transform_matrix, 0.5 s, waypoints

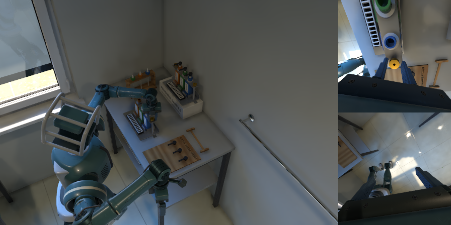R 362 -317 472, 0 0 -100, 0 -100 0, 110. L 413 425 149, 0 0 -100, 100 -2 0, 35. Base. Camera 282 -953 1640, 12 68 -72, 99 -16 1
right matrix: 1.000 0.000 0.000 0.362 0.000 -1.000 0.000 -0.317 0.000 0.000 -1.000 0.472; gripper: 0.110
left matrix: 0.017 1.000 -0.001 0.413 1.000 -0.017 0.002 0.425 0.002 -0.001 -1.000 0.149; gripper: 0.035
base: 0.000 0.000 0.000

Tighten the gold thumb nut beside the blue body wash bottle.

left matrix: -0.881 0.474 -0.003 0.413 0.474 0.881 0.000 0.425 0.003 -0.002 -1.000 0.149
